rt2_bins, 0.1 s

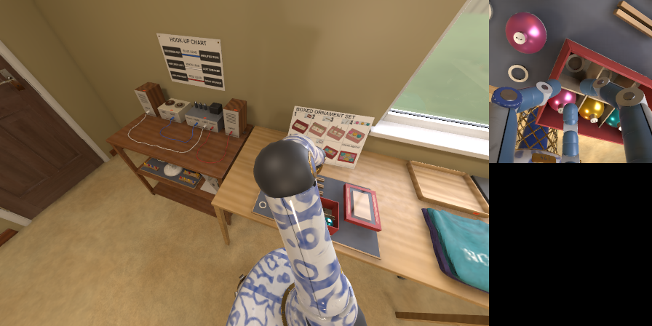R 448 79 116, 3 -8 -100, -8 -99 8, 26, tips 0 -21 147, 18 10 147, -18 10 146. Base. Camera 13 179 761, 61 24 -75, 36 -93 0

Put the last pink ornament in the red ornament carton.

0 134 143 128 128 124 118 205 128 128 128 128 128 128 128 128 128 128 128 128
